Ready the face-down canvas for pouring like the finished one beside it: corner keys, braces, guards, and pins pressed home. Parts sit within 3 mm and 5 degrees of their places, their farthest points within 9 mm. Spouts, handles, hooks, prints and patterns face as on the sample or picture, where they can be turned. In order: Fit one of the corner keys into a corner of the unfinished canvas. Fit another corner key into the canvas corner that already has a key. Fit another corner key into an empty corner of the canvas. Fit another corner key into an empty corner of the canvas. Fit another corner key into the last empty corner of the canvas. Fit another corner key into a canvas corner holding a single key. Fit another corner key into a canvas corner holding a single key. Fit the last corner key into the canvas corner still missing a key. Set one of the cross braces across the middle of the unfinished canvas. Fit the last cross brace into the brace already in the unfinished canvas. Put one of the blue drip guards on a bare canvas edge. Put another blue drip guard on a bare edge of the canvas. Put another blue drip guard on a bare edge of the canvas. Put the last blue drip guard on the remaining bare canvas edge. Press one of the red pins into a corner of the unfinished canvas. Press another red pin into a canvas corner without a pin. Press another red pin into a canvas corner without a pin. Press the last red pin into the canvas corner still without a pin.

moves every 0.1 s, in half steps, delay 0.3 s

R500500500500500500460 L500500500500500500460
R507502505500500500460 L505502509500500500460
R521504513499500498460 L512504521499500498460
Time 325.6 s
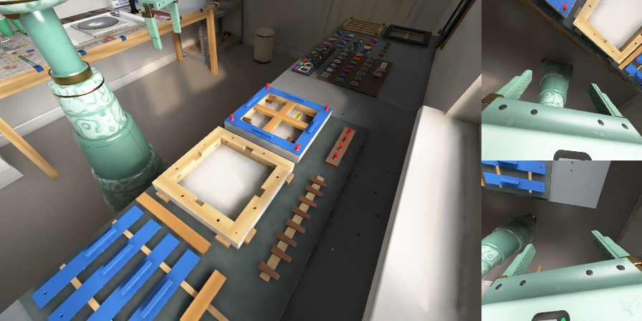C549 R357556262500600500476500403110e313495319 L447560414500600501476501403110e402512469

R547510527498500497460 L526512543498500497460
R573518542500500496468 L542520568499500494461
R596526554499500494500 L557528590499500494500
R610530563499500494500 L565530601498500492500
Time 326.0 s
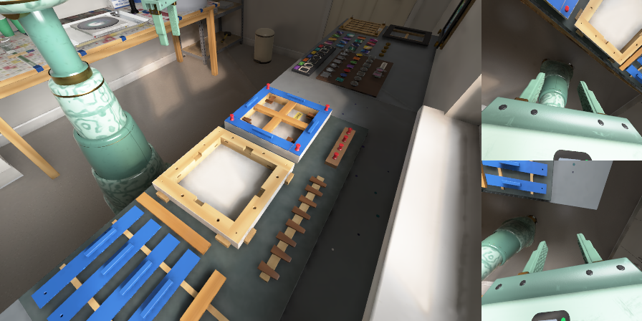C549 R360557263501600500476500403044e313495319 L449561416500600501476501403049e403513470

R615530564498500492500 L567530605498500492500
R615528564498500492500e565538523 L568530606498500492500
R613528563498500492500 L568532606498500492500
R615530564498500492500 L568532606498500492500
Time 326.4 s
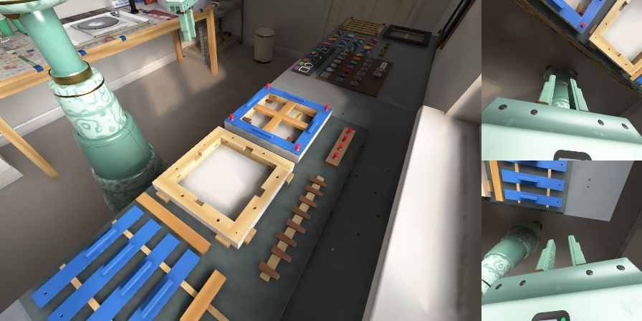C549 R380563275504600499476500403026e321500321 L461567435505600499476501403026e405514483

R615530564498500492500 L568530606497500490500
R615530562498500492500 L567530605497500490500
R613530563498498492500 L566532607498500492500
R613530563498498492500 L566532607498500492500
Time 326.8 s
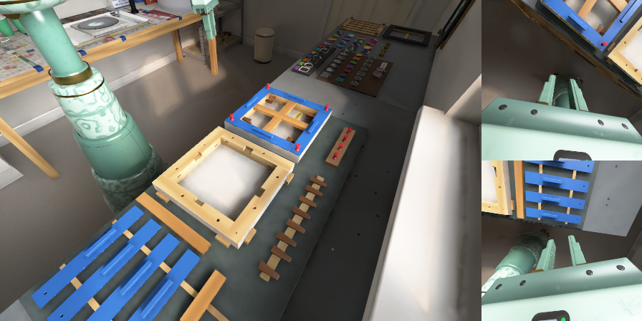C549 R403570288509600498476500403026e335507326 L475573457510599498476500403026e409512497

R613530563498500492500 L562530600498500492500
R613530563498500492500 L559526593500500491500
R609528561498500492500 L545520573501500493500
R600526557498500492500 L531514547500500496500
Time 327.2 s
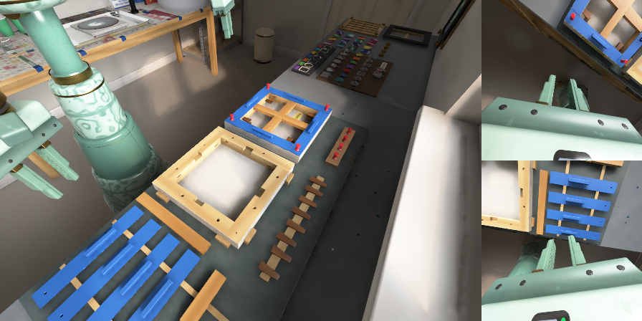C549 R427576301514599497477500403026e353511333 L489580479516599496476500403026e414508506

R577522544499500494500 L515508524
R550514529500500496500 L505502509499500498500
R527508515
R508502507499500498500
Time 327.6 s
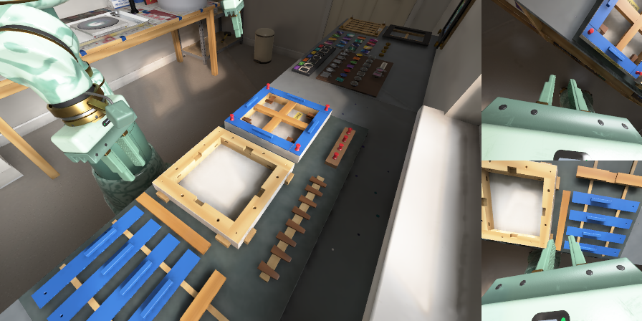C549 R449583313518598495476500403026e373508341 L497584493519598495476500403026e420502507

hold
R497500499
hold
hold
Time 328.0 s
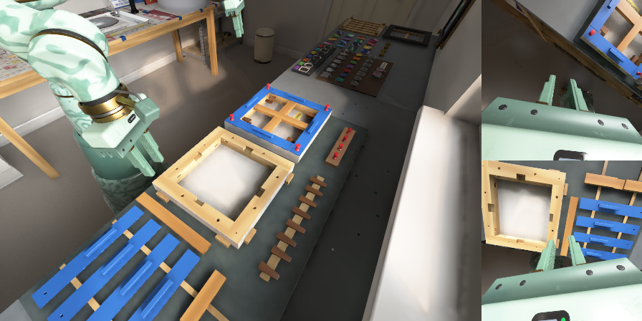C549 R454584316520598495476500403026e381504344 L497584494520598495476500403026e421502506

B501500499
B503501497
B506501494
B509502491
L502500499 B512502488
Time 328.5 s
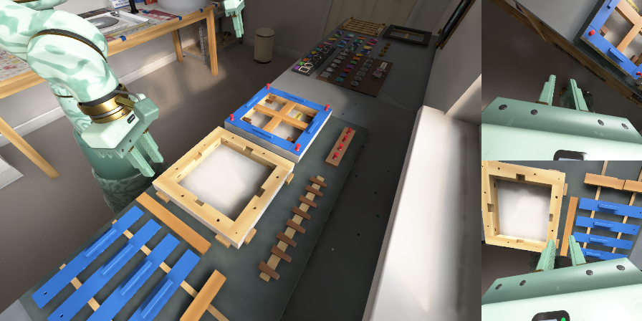C549 R454584316520598495476500403026e381504344 L498584493520598495476500403026e421502506

B515503485
B518503482
B521504480
B523504478
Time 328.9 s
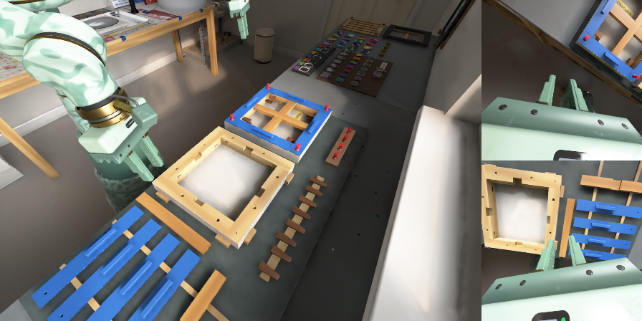C549 R455584313520598494473500404026e382504343 L503584489520598494473500404026e426502504

B524505476
B525505474
B527505473
B528505472
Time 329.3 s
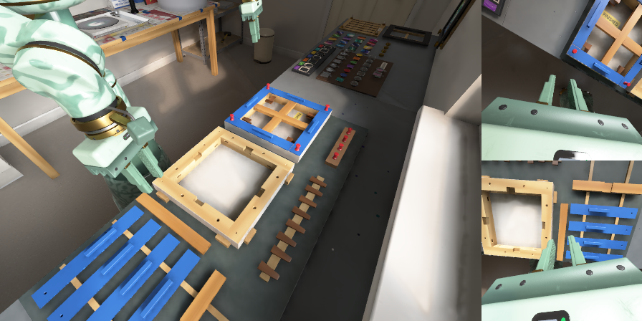C549 R456584306519598493468500405026e385504341 L515584479519598493468500405026e438502499

B529505472
B529505472
B528505472
B527505472
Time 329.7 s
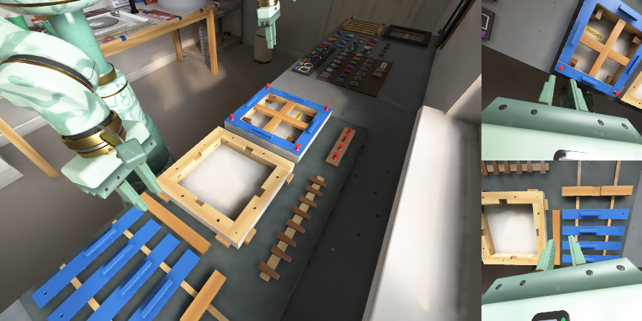C549 R457584297519598492460500408026e389504337 L530584464519598492460500408026e454502491

B527505473
B526505475
B524505476
B522504478
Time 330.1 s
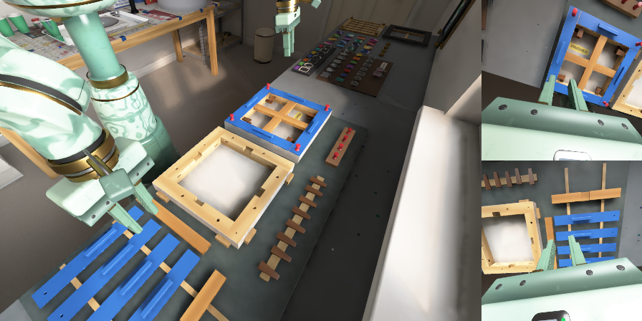C549 R457584288518598490453500412026e393504333 L543584449518598490453500412026e470502481

B520504480
B518503483
B515503485
B512502488
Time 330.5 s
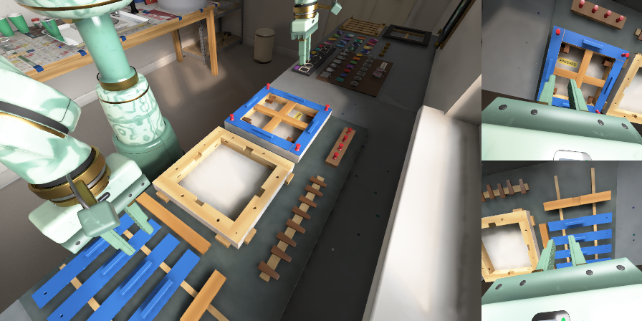C549 R457584280517598489447500415026e396504330 L554584435517598489447500415026e484502472

B509502491
B506501494
hold
hold
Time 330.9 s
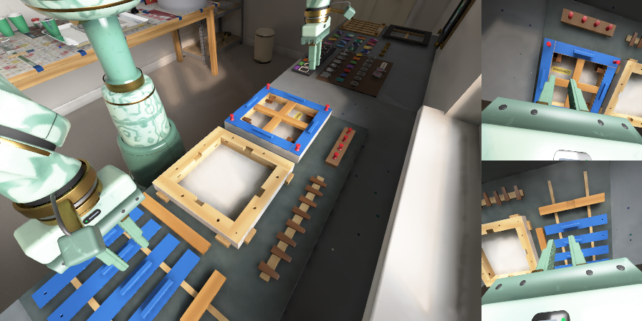C549 R457584275517598488444500417026e398504327 L560584426517598488444500417026e492502465

hold
hold
hold
hold
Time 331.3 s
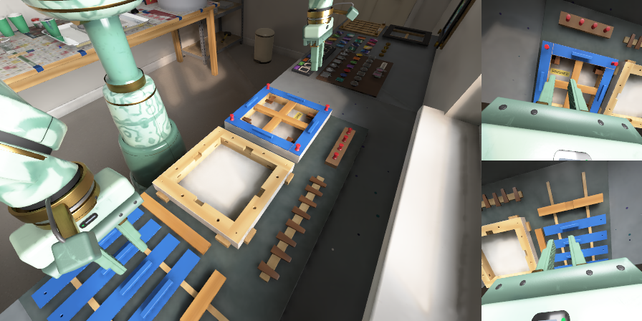C549 R457584274517598488443500418026e398504327 L560584424517598488443500418026e494502464

hold
R498498501
Re496510500 L498498501e499508507
Le499516510
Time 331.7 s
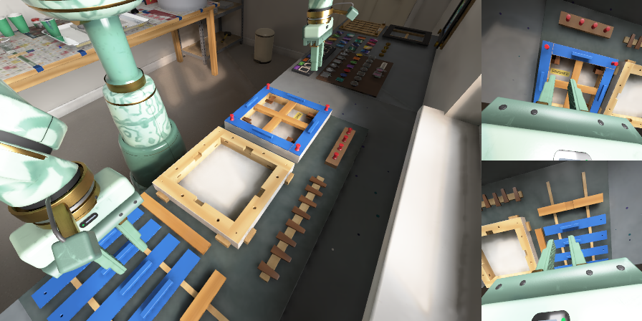C549 R457584274517598488443500418026e398504327 L561584424517598488443500418026e494502464

Re491522500 Le498520513
Re491524500 Le499520514
Re489528501 Le500524516
Re488532500 L501496502e500528516
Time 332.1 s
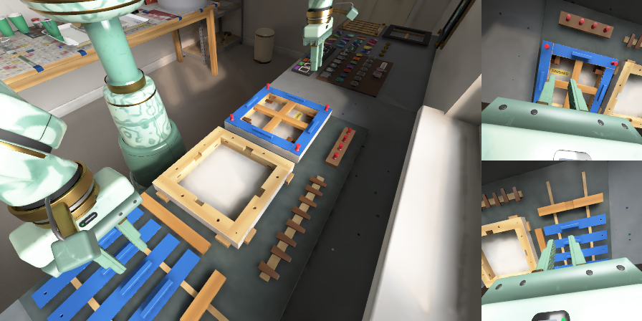C549 R457584274517598488443500418026e397506327 L560584424517598488443500418026e493503465

Re488534500 Le500530516
R498498501e488536500 Le500534516
Re491540500 L498500501e500536516
Re493542499 Le502538515
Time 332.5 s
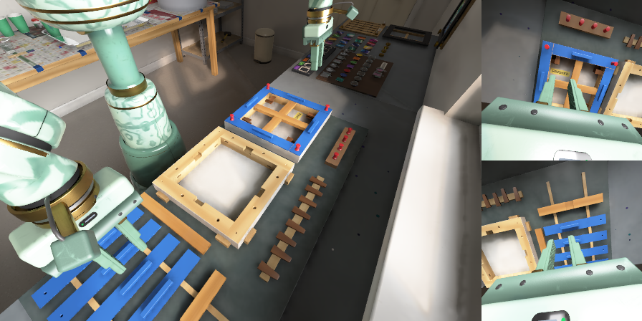C549 R457584274517598488443500418026e395512327 L561584424517598488443500418026e493508468

Re493542499 Le502538517
Re495544498 Le504538516
Re496544497 Le505540513
Re496544497 Le504540511
